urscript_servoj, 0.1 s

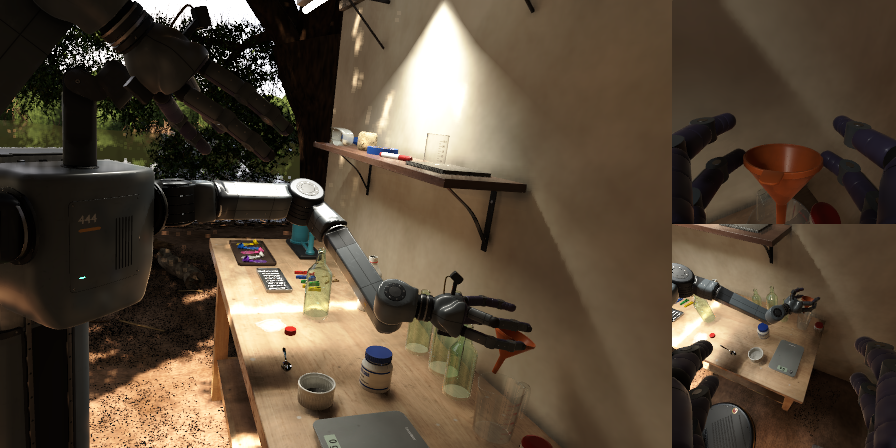R joints 84 47 -23 121 109 -94 101, 492 -72 1498, 35 71 -61, 92 -38 7, 151, tips 22 -87 176, 22 87 176, -22 87 176, -22 -87 176. L joints 97 58 -124 90 -16 -52 -143, 886 412 1141, 95 31 -6, 32 -95 6, 106, tips 22 63 176, 22 -62 176, -22 -53 176, -22 52 176. Torso joints 684. Camera 918 -629 1537, -41 89 -22, 89 44 11
servoj([1.4665, 0.8259, -0.4044, 2.1174, 1.9019, -1.6320, 1.7678]) # right
rq_move(0) # right
set_thumb([0.022, -0.087, 0.176]) # right
set_index([0.022, 0.087, 0.176]) # right
set_middle([-0.022, 0.087, 0.176]) # right
set_ring([-0.022, -0.087, 0.176]) # right
servoj([1.6906, 1.0200, -2.1689, 1.5688, -0.2791, -0.9017, -2.4883]) # left
rq_move(77) # left
set_thumb([0.022, 0.063, 0.176]) # left
set_index([0.022, -0.062, 0.176]) # left
set_middle([-0.022, -0.053, 0.176]) # left
set_ring([-0.022, 0.052, 0.176]) # left
set_torso([0.684])

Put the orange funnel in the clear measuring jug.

servoj([1.4678, 0.8248, -0.4044, 2.1186, 1.9024, -1.6316, 1.7698]) # right
servoj([1.6902, 0.9819, -2.1769, 1.5350, -0.2516, -0.9104, -2.5383]) # left
set_middle([-0.022, -0.049, 0.176]) # left
set_ring([-0.022, 0.049, 0.176]) # left
